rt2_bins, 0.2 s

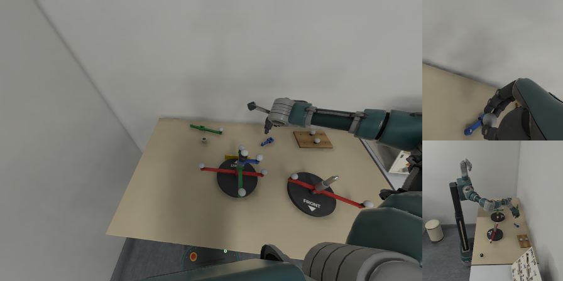R 548 -344 121, 1 0 -100, 82 -57 1, 16, tips 14 30 124, 24 60 126, 6 63 125, -10 43 56, -22 42 51. Base. Head -8 52. Camera 129 -22 629, 61 -8 -79, -14 -99 -1

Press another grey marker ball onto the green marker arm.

0 128 129 128 128 128 128 250 128 128 128 128 128 128 128 128 128 128 128 128 128 128 128 115 165 135 128 128
